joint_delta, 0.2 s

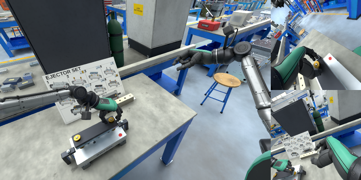R joints 21 44 14 93 88 -76 24, 517 -329 365, 6 84 -54, 100 -8 0, 16, tips 15 25 124, 15 68 125, 6 44 74, -10 40 66, -22 39 60. L joints 84 30 -105 85 109 -39 -39, 468 -9 144, -1 0 -100, -13 99 0, 38, tips 16 -19 124, 24 -72 126, 6 -72 125, -10 -40 61, -22 -40 55. Torso joints 369. Base. Head -15 39. Camera 93 -21 637, 74 -20 -65, -26 -97 1

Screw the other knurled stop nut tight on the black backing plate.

R500500500500500500500499t500500500i499500500m500500500r500500500l500500500 L565509411574342605821498t499497500i500500500m500499500r500500502l501500504 B500500500 E500499
